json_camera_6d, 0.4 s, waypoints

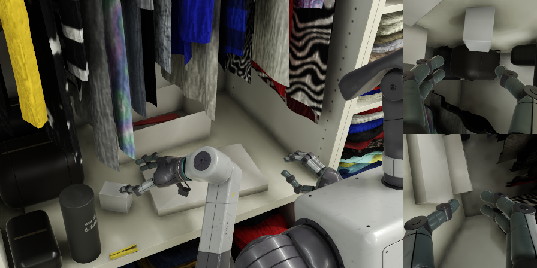R 236 88 1223, -79 -40 46, 15 -86 -49, 32, tips 0 -25 145, 12 24 146, -12 24 146. L -172 110 1178, -82 16 54, -35 60 -72, 78, tips 0 48 146, 12 -47 147, -12 -47 147. Camera 910, 4 -80 -60
{"right": {"position": [0.236, 0.088, 1.223], "rotation": [-0.593, 0.317, -0.741, 0.146, -0.862, -0.486], "gripper": 0.032, "thumb": [0.000, -0.025, 0.145], "index": [0.012, 0.024, 0.146], "middle": [-0.012, 0.024, 0.146]}, "left": {"position": [-0.172, 0.110, 1.178], "rotation": [0.442, 0.784, 0.435, -0.354, 0.598, -0.719], "gripper": 0.078, "thumb": [0.000, 0.048, 0.146], "index": [0.012, -0.047, 0.147], "middle": [-0.012, -0.047, 0.147]}}

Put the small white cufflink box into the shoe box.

{"right": {"position": [0.235, 0.088, 1.223], "rotation": [-0.592, 0.317, -0.741, 0.146, -0.861, -0.486], "gripper": 0.031, "thumb": [0.000, -0.024, 0.145], "index": [0.012, 0.024, 0.147], "middle": [-0.012, 0.023, 0.147]}, "left": {"position": [-0.196, 0.135, 1.197], "rotation": [0.670, 0.652, 0.355, -0.195, 0.616, -0.763], "gripper": 0.078, "thumb": [0.000, 0.047, 0.146], "index": [0.012, -0.046, 0.147], "middle": [-0.012, -0.046, 0.147]}}
